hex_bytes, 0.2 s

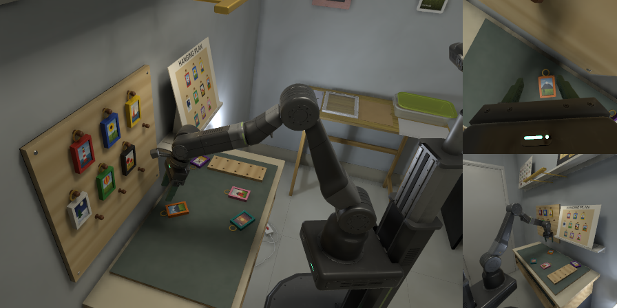R -180 807 870, -34 94 -10, -34 -2 94, 69. Base. Camera 953, 3 59 81, 100 -6 0

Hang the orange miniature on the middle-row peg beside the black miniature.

77684C8F78146387C6617800800800
